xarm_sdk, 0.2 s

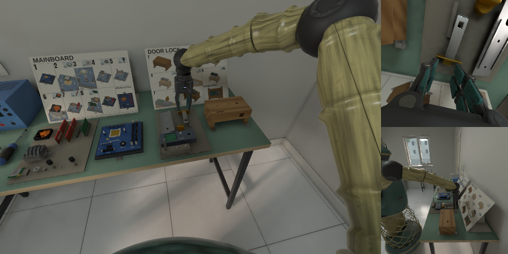R 820 162 847, 4 5 -100, -32 95 4, 38. Camera 132 13 1342, 73 12 -68, 16 -99 0
arm.set_servo_cartesian([820.4, 162.2, 846.6, 178.0, 2.8, -161.3])
arm.set_gripper_position(291)

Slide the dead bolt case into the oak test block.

arm.set_servo_cartesian([820.4, 162.7, 835.0, 178.4, 3.2, -161.2])
